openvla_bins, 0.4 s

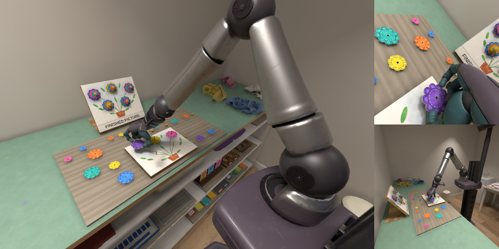R -205 86 710, -9 83 56, -94 -26 24, 29, tips 16 17 108, 16 78 108, 6 45 63, -10 43 56, -22 42 51. Base. Camera 542, 9 -83 -56

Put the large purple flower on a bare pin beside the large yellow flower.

127 137 134 128 128 128 36 128 128 128 128 128 128 128 128 128 128 128 128 128 128 128 128 128 128
